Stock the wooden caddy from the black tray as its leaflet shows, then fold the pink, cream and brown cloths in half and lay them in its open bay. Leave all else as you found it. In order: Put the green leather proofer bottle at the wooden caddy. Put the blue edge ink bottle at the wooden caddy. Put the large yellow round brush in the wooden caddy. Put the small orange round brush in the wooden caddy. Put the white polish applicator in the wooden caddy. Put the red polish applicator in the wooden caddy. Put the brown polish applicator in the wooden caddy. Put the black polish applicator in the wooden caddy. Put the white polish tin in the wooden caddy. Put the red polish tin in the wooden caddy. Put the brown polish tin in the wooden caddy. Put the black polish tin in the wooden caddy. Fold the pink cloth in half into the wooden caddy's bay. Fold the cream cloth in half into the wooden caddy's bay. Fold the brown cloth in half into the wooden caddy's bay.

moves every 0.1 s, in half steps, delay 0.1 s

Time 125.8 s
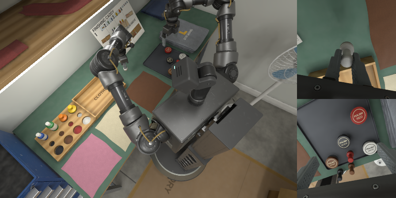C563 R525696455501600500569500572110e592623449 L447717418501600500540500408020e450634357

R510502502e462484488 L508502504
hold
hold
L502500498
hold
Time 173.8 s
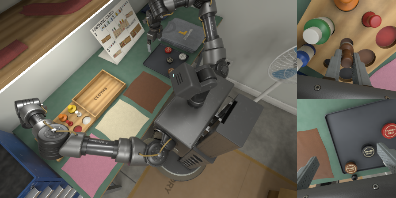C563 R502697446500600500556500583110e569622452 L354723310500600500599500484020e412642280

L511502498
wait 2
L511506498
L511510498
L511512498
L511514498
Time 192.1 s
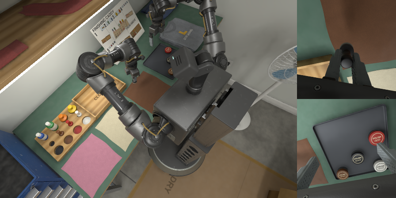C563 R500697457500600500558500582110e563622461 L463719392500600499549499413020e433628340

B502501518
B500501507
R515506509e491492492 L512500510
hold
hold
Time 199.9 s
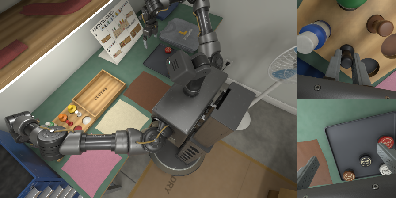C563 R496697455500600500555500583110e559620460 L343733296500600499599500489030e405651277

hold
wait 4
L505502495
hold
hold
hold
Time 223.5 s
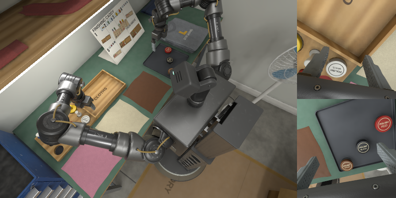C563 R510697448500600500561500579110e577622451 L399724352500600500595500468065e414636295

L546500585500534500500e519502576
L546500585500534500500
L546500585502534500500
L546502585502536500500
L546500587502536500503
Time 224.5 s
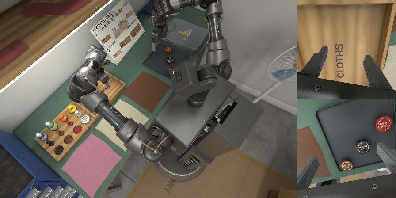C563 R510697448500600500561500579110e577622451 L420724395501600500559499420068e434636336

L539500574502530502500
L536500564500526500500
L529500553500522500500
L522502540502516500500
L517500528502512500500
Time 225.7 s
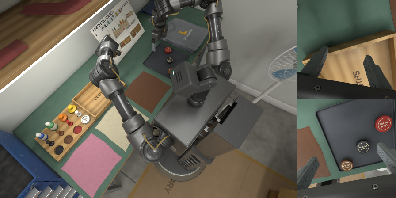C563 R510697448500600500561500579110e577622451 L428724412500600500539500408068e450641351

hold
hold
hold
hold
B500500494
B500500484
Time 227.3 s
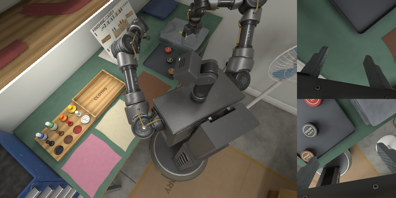C563 R570697455500600500588500547110e636624429 L480724456500600500497500400068e477641394

B500500427
B500500433
B500500441
B500500449
R499500498 B500500458
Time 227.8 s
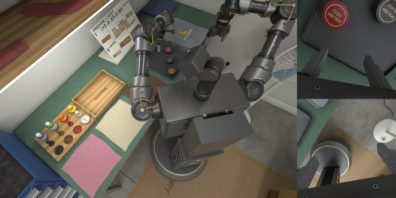C563 R605697447500600500597500523110e662624406 L519724470500600500471500404068e499641411

B500500469
L500502497 B500500481
L498502497
R499502498e454478513
L498500497
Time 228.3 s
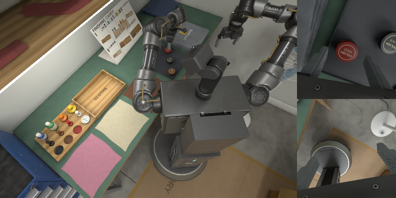C563 R617697442500600500599500515110e667623399 L532724473500600500463500407068e506641415

hold
R506502498
hold
hold
hold
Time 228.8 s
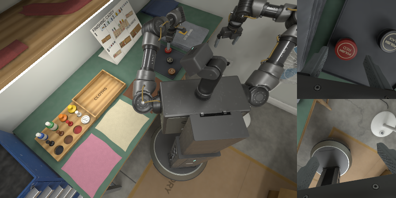C563 R616697442500600500599500515110e666622398 L531724473500600500463500407068e505640414

R500502497 L498510497
R502502496 L494520499
L493532501500498500500
R503502498 L491538502
L494540499
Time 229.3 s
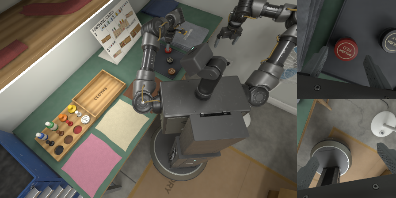C563 R615697442500600500599500515110e666622398 L530728473500600500464500407068e503643416

L496540498
L500536497
L502528496
L503518498
hold
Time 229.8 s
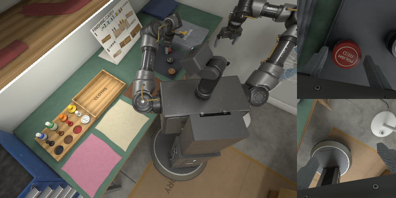C563 R615697442500600500599500515110e666622398 L529737473500600500464500407068e502648417

hold
L502500496
hold
L502500496500500500494
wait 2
L502500499500500500494
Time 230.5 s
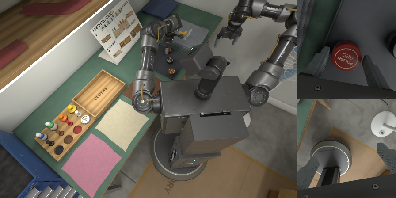C563 R615697442500600500599500515110e666622398 L529737473500600500464500407062e502648417

hold
L503502498500500500494
hold
L502502496500500500494
hold
hold
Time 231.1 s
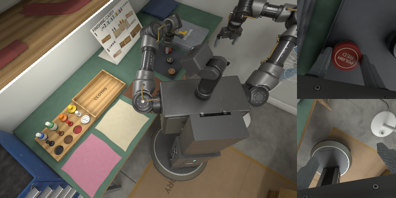C563 R615697442500600500599500515110e666622398 L529737474501600500464500407053e502648417

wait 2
L502490496
L502478496
L499460496500500503500
L497452492500498503500
L493448491498488501500
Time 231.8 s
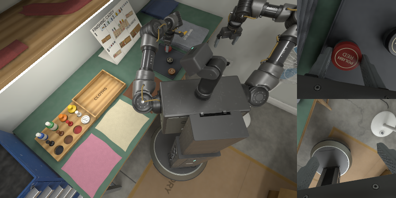C563 R615697442500600500599500515110e666622398 L528730473499600500464500407053e503644416

L489452486500480500500
L487464487500480500500
L490476487500484500500
L495486491
hold
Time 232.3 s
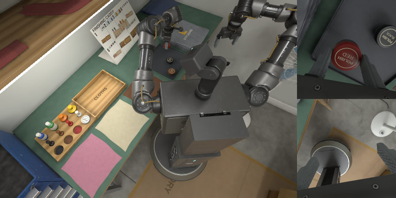C563 R615697442500600500599500515110e666622398 L525722471500600500477500403053e499638414

hold
hold
hold
B500500502
B500500510
B500500522
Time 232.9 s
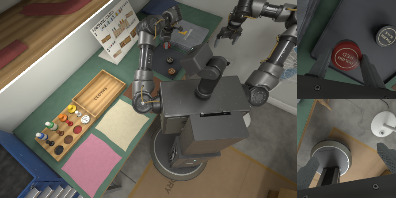C563 R613697443500600500599500517110e665622400 L523722470499600500479500402053e498638413

Re467514533 B500500534
R497500500 L496502498 B500500544
L498502497500498500500 B500500553
R501502497 B500500560
B501500567
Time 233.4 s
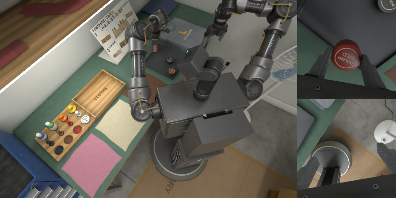C563 R590697451500600500594500533110e648625419 L496722462499600500497499400053e480638401

R501502497 L500500496 B501500571
B500500574
B500500577
B500500578
B500500575
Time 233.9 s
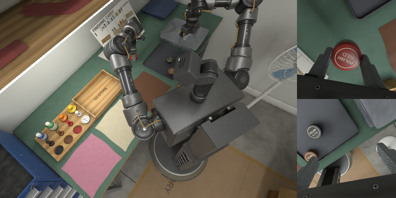C563 R545697455500600500579500561110e614625442 L452722436500600499528500404053e458638376

B500500571
B500500567
B500500560
B500500551
B500500543
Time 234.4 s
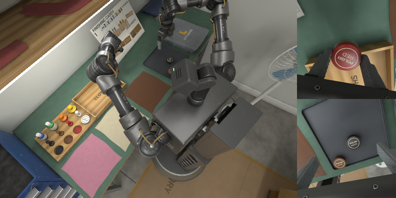C563 R515697449501600500564500577110e581625452 L428722411500600500548500412053e446638351

R508502500 L506500502 B499500532
B499500521
B500500509
R508502503e465468472 L508500503
L506500503
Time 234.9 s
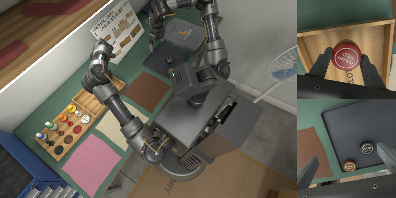C563 R506698446500600500559500581110e572623452 L422722402500600499554500416053e444638344

hold
hold
hold
hold
hold
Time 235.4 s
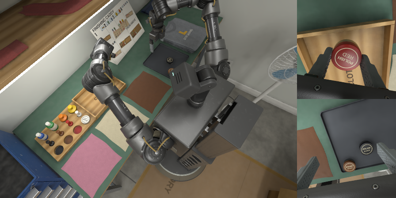C563 R506697446500600500559500581110e573622451 L422722403500600499554500416053e444638344

hold
hold
R504502498 L499500488500496500500
L493500475500492500500
L487500460500488500500
L482502447500486500500
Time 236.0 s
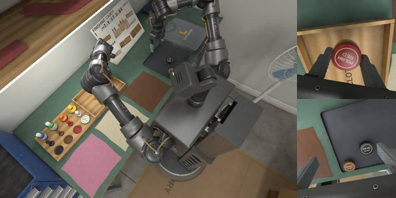C563 R506697446500600500559500581110e573622451 L421722400500600499557500418053e440637340

L476500433500480500500
L471500420500476500500
L466500411500472500500
L465502405500470500500
L464502401500470500500
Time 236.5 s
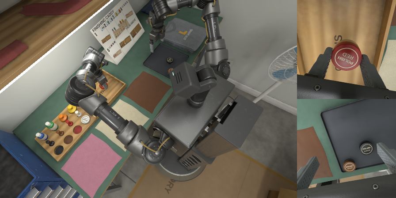C563 R506697446500600500559500581110e573622451 L413722381499600500572501430053e426634321

R504502500 L464502401498470500500
L463500403498470498500
L463500403500470498500
L464500401500470500500
L464500401500470500500
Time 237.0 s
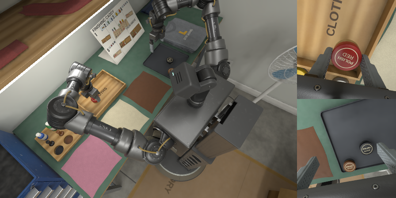C563 R506698446500600500559500581110e573622451 L403722357500600500587500451053e416634296

L463500403498470500500
L463502405498470500500
L462504411498470500500e486518418
L460506419500472500500e489520426
L455510426500476500500e491522440
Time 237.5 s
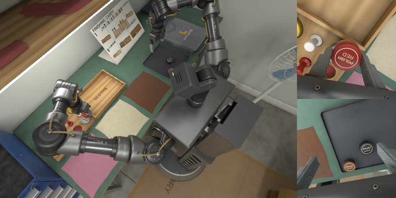C563 R506697446500600500559500581110e573622452 L393722333500600500597500475053e413636275

L450514433500478502500e490530452
L452514444500482502500e490530467
L461514453498484500500
L472510466500488500500
L481508477500490500500
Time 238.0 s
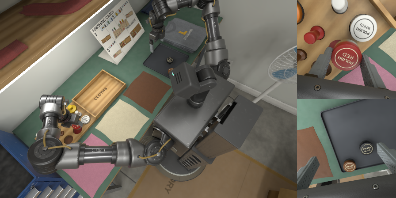C563 R506697446500600500559500581110e573622452 L380726318500600500600500492053e412640266

L492504487
hold
hold
hold
hold
hold
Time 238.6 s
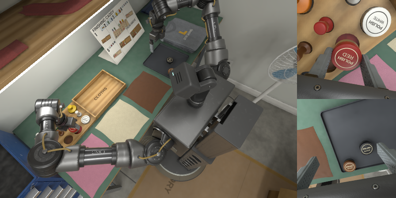C563 R506697446500600500559500581110e573622452 L378726316500600500600500495053e412640265

L507498505
hold
hold
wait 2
L506502501
L508506501
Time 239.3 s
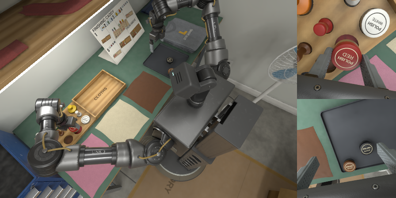C563 R506697446500600500559500581110e573622452 L378726316500600500600500495053e412640265

L508510501
L506510501
L506510501
L506510501
L508510501
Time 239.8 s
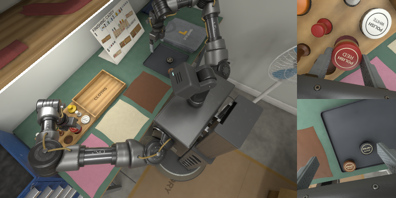C563 R506697446500600500559500581110e573622452 L378729316500600500600500495053e411642265

L506510501
L506510501
L506512501
L506512501
L506510501
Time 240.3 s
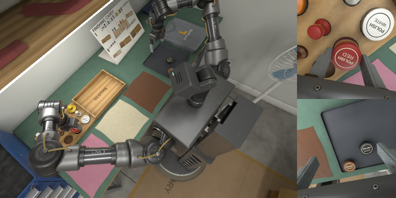C563 R506697446500600500559500581110e573622451 L378731316500600500600500495053e411643265

L506510501
L506512501
L506512501
L504512500
L504510500
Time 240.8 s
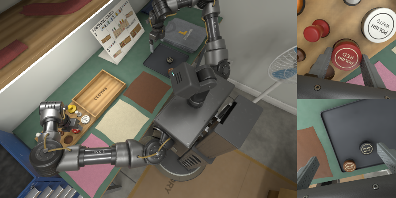C563 R506697446500600500559500581110e573622451 L378734316500600500600500495053e410645266

L506510501
L506510501
L506512501
L506510501
R502502498 L504500498
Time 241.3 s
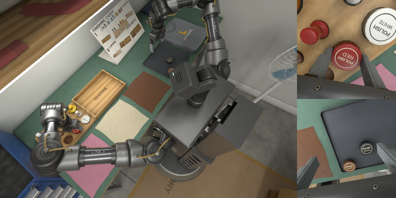C563 R506697446500600500559500581110e573622452 L378736316499600500600501495053e410646266

hold
L504500500
hold
R506502501
hold
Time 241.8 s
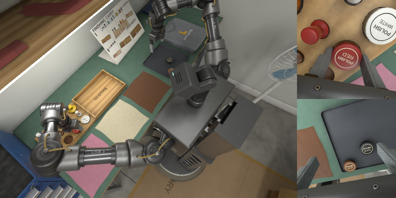C563 R506698446500600500559500581110e573622451 L378736316500600500600500495053e410646266

L506500501500500502512
hold
hold
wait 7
L504488500
L504474500498500498500
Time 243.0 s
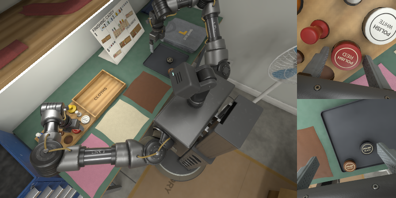C563 R506698446500600500559500581110e573622451 L378736316499600500600501495065e410645265

L506456501
L509446505
L528452518500508500500
L548466534500516500500
L573484549500524498500
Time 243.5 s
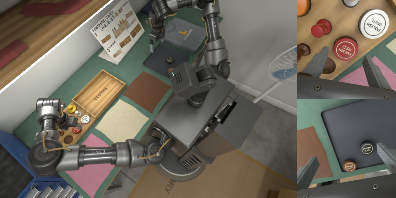C563 R506698446500600500559500581110e573622451 L381725318500600500600500491065e412639267

L588496559500530498500
L597502564500532500500
L595502564500532500500e501494544
L595500564500532498500
L595500566500532498500
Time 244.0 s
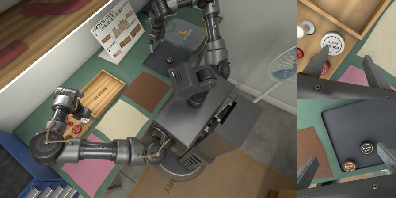C563 R506698446500600500559500581110e573622451 L401724333500600500594500466065e413635277

L597500566500532498500
L597502566500534500500
L595500564500534500500
L595500564500534498503e514498564
L595500564500532498500e517498562
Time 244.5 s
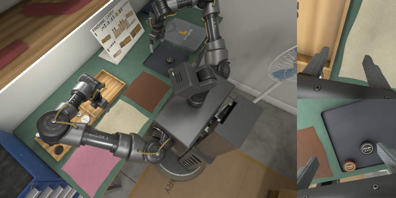C563 R506698446500600500559500581110e573622451 L424724349500600500581500441065e417632296

L595502564500532500500e520500565
L595502564500532500500e522502565
L595500566500532500500
L595500566500532498500
L595500564500532498500
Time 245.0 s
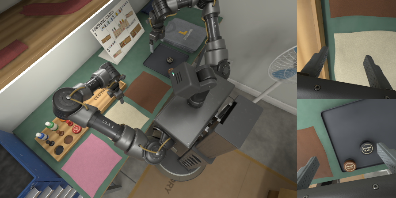C563 R506698446500600500559500581110e573622451 L447724365500600499561499421068e427630318

L587502561500530500500
L580500556502528500500
L571500549502524500500
L560500539500520500500
L547502530500516500500
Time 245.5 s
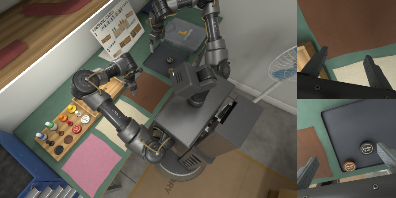C563 R506698446500600500559500581110e573622451 L466724379500600499541499409068e439631335

L534502522500512500500
L519500512
hold
hold
hold
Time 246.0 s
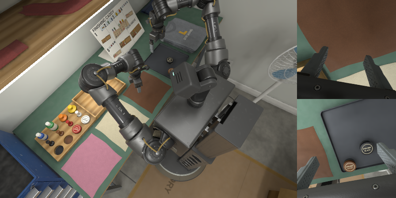C563 R506698446500600500559500581110e573622451 L472724382500600499534499406068e443631338

hold
hold
L502502502
L500502502
hold
hold
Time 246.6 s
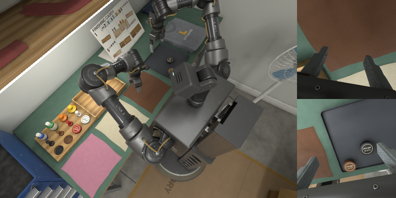C563 R506698446500600500559500581110e573622451 L471724383500600499534499406068e443631338

hold
hold
B500500494
B500500482
B500500469
R508502503e458510500 L508500503500500500500 B500500457
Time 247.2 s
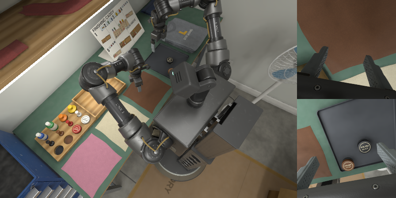C563 R512697448501600500563500578110e580622450 L475724386500600499530499405068e444631344

R510502503e460510499 B500500447
Re460500495 L506502502e477498479 B500500439
R506502502 L504502502e478498482 B500500433
B500500427
R506502499 B500500425
